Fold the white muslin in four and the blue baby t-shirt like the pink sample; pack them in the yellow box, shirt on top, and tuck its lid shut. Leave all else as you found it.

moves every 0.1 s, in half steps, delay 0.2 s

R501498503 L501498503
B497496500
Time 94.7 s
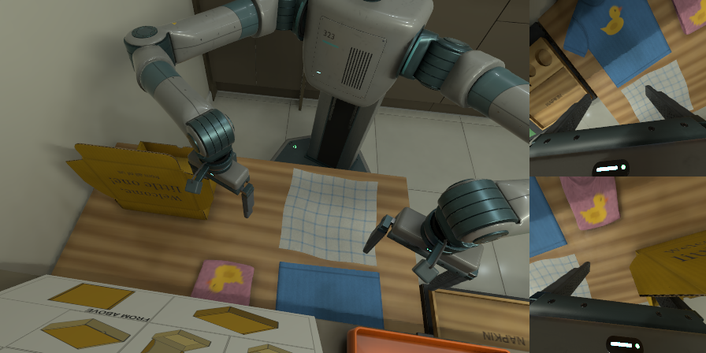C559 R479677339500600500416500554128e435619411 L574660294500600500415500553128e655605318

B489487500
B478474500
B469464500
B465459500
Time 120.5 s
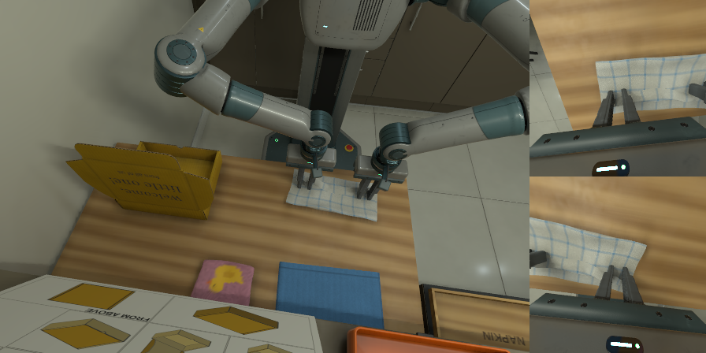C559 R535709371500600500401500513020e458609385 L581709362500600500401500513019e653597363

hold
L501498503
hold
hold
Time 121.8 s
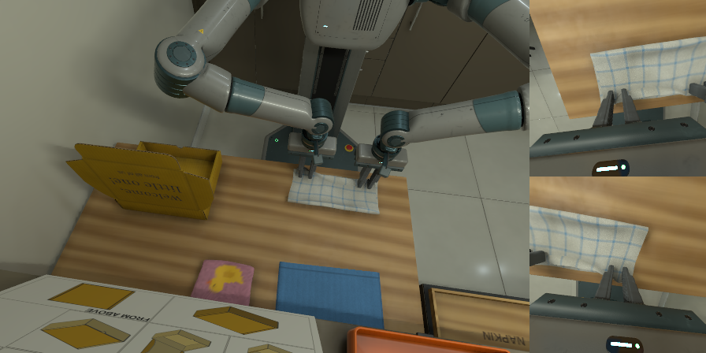C559 R537709381500600500401500513020e458610386 L582709372500600500401500513019e654597364

R504500537 L507498536
R504500534e506498497 L505498535
R504498534e506498497 L506498533
R505492528e506496497 L505494528
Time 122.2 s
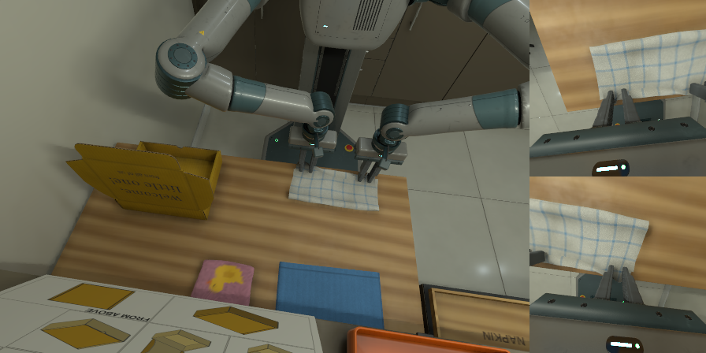C559 R537709386500600500401500513020e458611386 L583709377500600500401500513019e655598364

R503484523 L504486521
R502470513 L500470512
R500456504 L500454504
R499444497 L499444497e504452505
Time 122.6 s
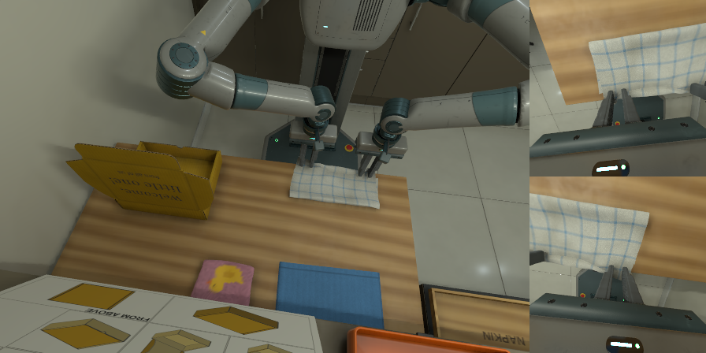C559 R538707390500600500401500513020e459610385 L584708381500600500401500513019e656598364

R498444492 L498444495e506454506
R498458495 L498458495e500464504
R499476497 L499476497e505484503
R500490500 Le502492501
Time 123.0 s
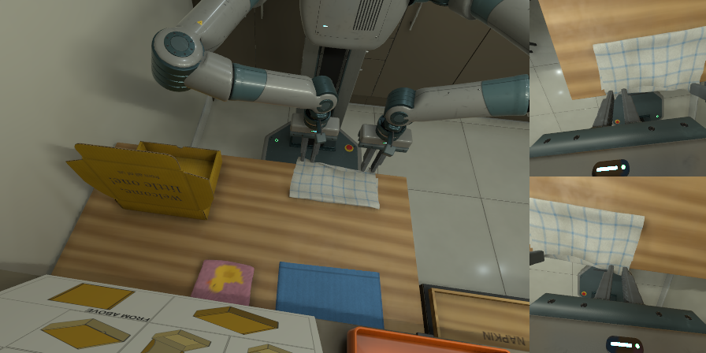C559 R538698389500600500401500513020e458603385 L584698380500600500401500513019e657590365

hold
hold
hold
hold
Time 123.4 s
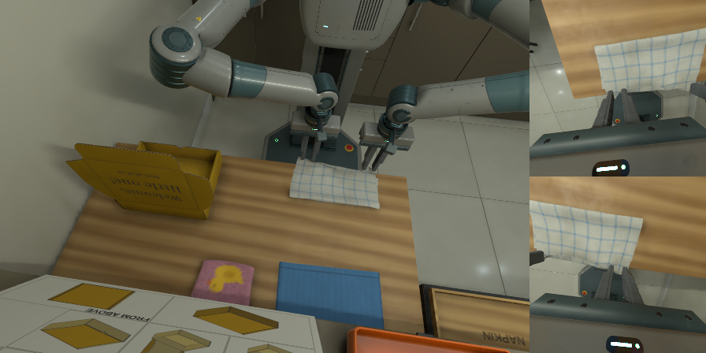C559 R538697389500600500401500513020e458602385 L584697380500600501401500513019e657589365

hold
R499500502 L497500501
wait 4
B496500500
B484500500
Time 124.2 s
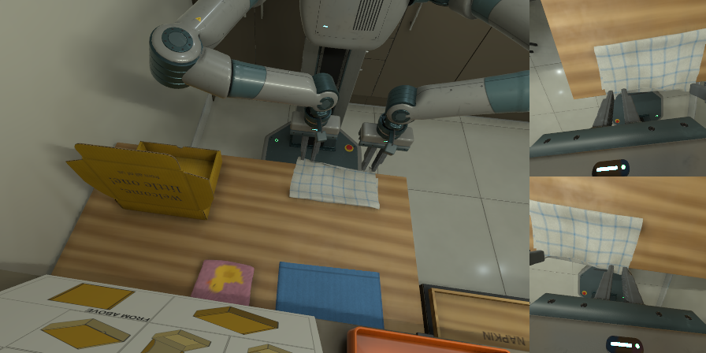C559 R537698389500600500401500513020e458602385 L584698380500600501401500513019e656589365

B469500500
B462500500
B467500500
B481500500
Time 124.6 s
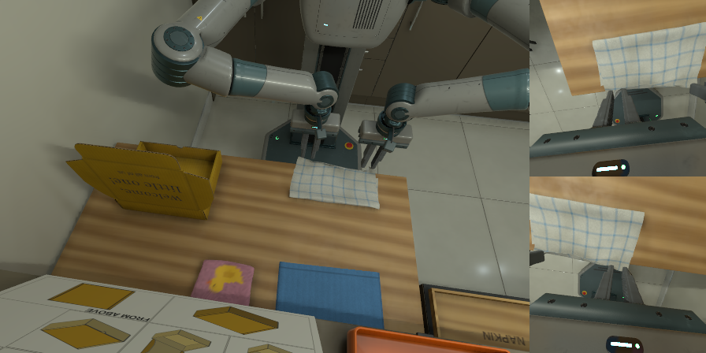C559 R538698396500600500401500513020e459602396 L585698387500600501401500513019e658589375

hold
hold
hold
hold
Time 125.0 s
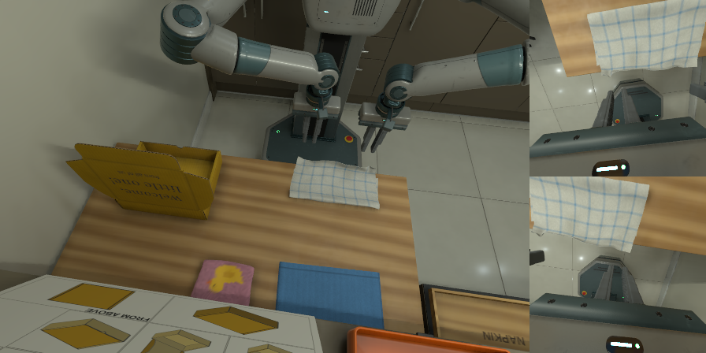C559 R539698404500600500401500513020e459603401 L586698395500600500401500513019e658589380

hold
hold
hold
hold
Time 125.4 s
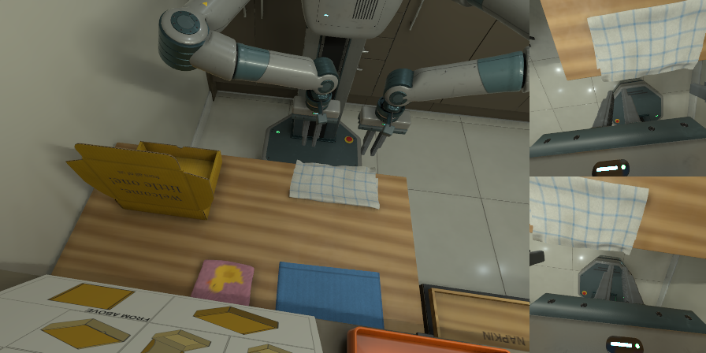C559 R539697404500600500401500513020e459602400 L586697395500600500401500513019e658589380

hold
hold
hold
R497498501494486503505 L504498500496514500505
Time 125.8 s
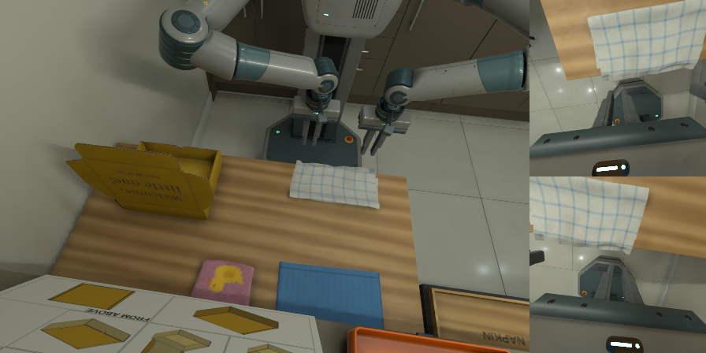C559 R539698403500600500401500513020e459602400 L585698395500600501401500513019e658589380

R494498499489472508510 L508496498494528499510
R490498497483460509500 L515496494490540497500
R488498498482456511505 L517494494490544497504
R483498497482454511500 L520494493489546496500
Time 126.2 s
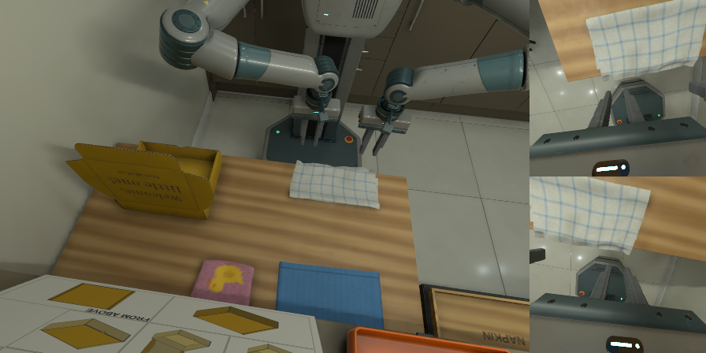C559 R539698403499600497400499507030e460602400 L586698394500600499402500519029e658589380

R481498496482454511505 L521494491489546496504
R482496495481454510500 L522494489489546496500
R482496495481454510505 L520494488489546499504
R485496494480454512500e509482496 L519494490489546499500e525496509
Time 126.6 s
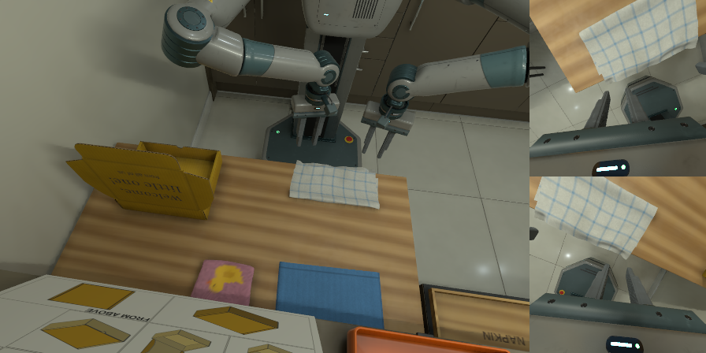C559 R536697402495599485403492479040e462599399 L589697393501600492411504546037e660586381

R487498495481454513505 L517496491489546499504e529510509
R490498494481456513500 L513496493489546496500e527514506
R494498494482456511500 L508498493489546496500e522524506
R496500495482456515500 L502498492490546494500e517522503
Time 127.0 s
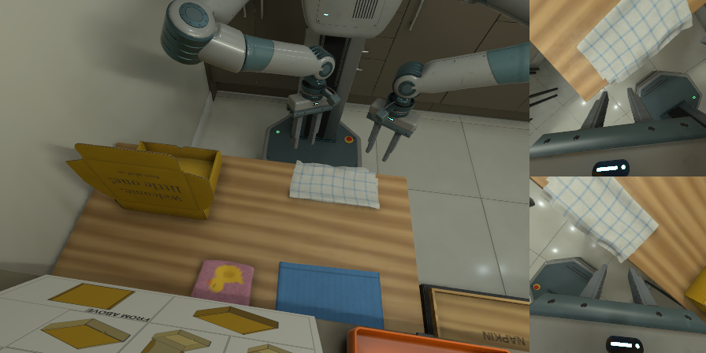C559 R534697401494596473412483456050e464597398 L592696391499599486427508567045e664586382

R497500496484458521500 L498500495489544491500e504518497
R500502496485460523500 L497500496489544491500
R503504495484460525500 L495502497488544489500
R504506497484460525500 L493504496488544489500
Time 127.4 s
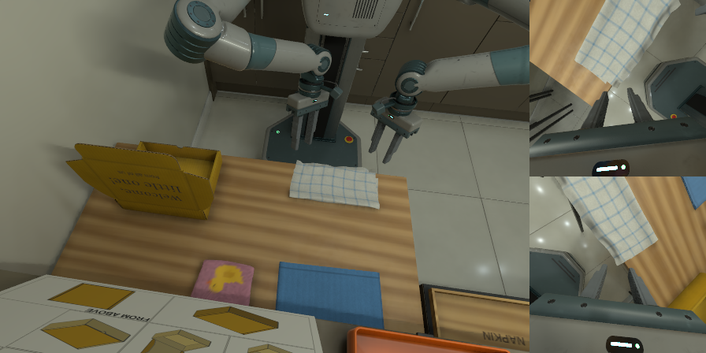C559 R533697400494593463427470438050e470595396 L593696389498598481447515583045e665589382

R504506497484460525500e551520483 L491506495488544489500e480508491
R502508497484460525500e539536488 L490508497490544490500e490522494
R503510495484460525500e539536488 L492508498490544490500e489524496
R505512496484460525500 L492508498487544490500
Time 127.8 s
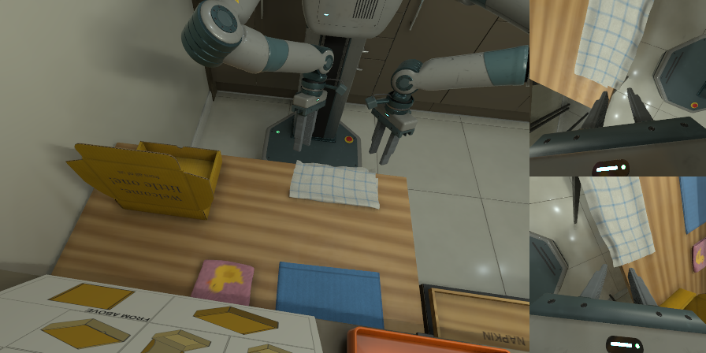C559 R534698399491588453448455427050e479597393 L592697388498597475470523593045e662590381

R505512496484460525500 L492510498487544490500
R503512495484460525500 L493510496487544490500
R503512495484462525500 L494512494490542490500
R500514491487474518500 L494514494492530493500
